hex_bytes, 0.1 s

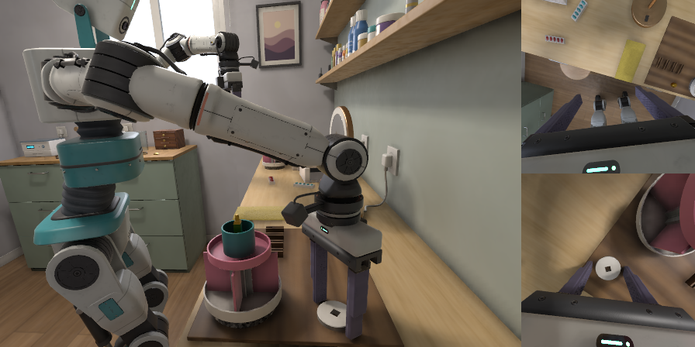R 106 338 374, -1 100 0, -41 0 91, 74. L -95 70 928, 0 100 0, 33 0 -95, 128. Base. Camera 361, -1 25 97, 100 5 0

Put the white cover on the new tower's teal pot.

8027FC8037FF80180E931800800800800800800000800800800
